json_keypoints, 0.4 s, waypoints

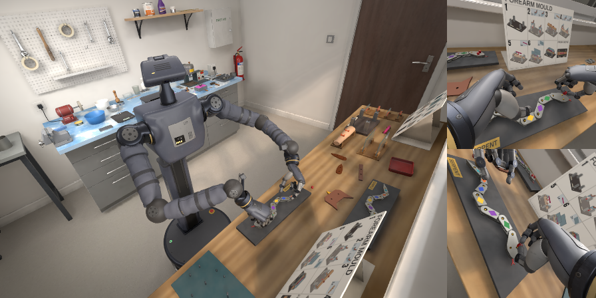R 585 37 46, 0 0 -100, 82 58 0, 1, tips 17 34 107, 19 56 109, 6 45 65, -10 42 58, -22 41 53. L 588 209 91, -2 -72 -70, -100 3 -1, 29, tips 15 -16 124, 15 -77 126, 6 -43 74, -10 -40 66, -21 -39 59. Base. Camera 963 -403 824, -66 50 -56, 65 75 -9
{"right": {"points": [585.3, 37.4, 166.3, 576.7, 31.1, 46.3, 594.1, 43.3, 46.3], "thumb": [17.4, 33.9, 106.7], "index": [19.1, 55.7, 108.6], "middle": [6.4, 44.7, 64.9], "ring": [-9.7, 42.4, 58.3], "little": [-21.6, 41.0, 53.0]}, "left": {"points": [590.2, 294.9, 174.3, 563.5, 209.8, 90.5, 612.2, 208.2, 90.7], "thumb": [15.0, -16.4, 124.3], "index": [15.3, -76.6, 125.6], "middle": [6.1, -43.4, 73.8], "ring": [-9.8, -39.9, 65.8], "little": [-21.3, -38.7, 59.5]}, "base": [0.0, 0.0, 0.000]}

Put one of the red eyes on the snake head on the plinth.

{"right": {"points": [585.9, 36.3, 163.7, 577.7, 30.4, 43.7, 594.1, 41.9, 43.7], "thumb": [18.1, 38.1, 104.6], "index": [19.6, 51.4, 106.3], "middle": [6.4, 44.7, 64.4], "little": [-21.3, 41.0, 53.0]}, "left": {"points": [590.4, 294.8, 174.3, 563.7, 209.8, 90.3, 612.3, 208.1, 90.6], "thumb": [15.1, -16.7, 124.3], "index": [15.4, -76.6, 125.6], "middle": [6.0, -43.6, 73.8], "ring": [-9.8, -40.0, 65.6], "little": [-20.6, -38.8, 59.0]}}
